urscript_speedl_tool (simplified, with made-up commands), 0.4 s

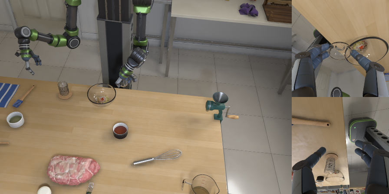R -652 1280 1397, 26 97 -4, 15 0 99, 74, tips 0 -46 145, 12 44 146, -12 45 147. L -79 1259 1268, -16 97 19, -72 1 -69, 52, tips 0 34 145, 12 -35 146, -12 -35 147. Base. Camera 1412, 4 74 68, 100 -5 0

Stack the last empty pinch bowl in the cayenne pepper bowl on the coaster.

right: speedl(in_tool([0.001, 0.000, 0.000, 0.00, 0.00, 0.00]), a=5)
right: rq_move(105)
right: set_thumb([0.000, 0.000, 0.000])
right: set_index([0.000, 0.000, 0.000])
right: set_middle([0.000, 0.000, 0.000])
left: speedl(in_tool([-0.183, 0.206, 0.048, 0.12, 0.00, 0.48]), a=5)
left: rq_move(180)
left: set_thumb([0.000, 0.000, 0.000])
left: set_index([0.000, 0.000, 0.000])
left: set_middle([0.000, 0.000, 0.000])
set_base([0.000, 0.000, 0.000])
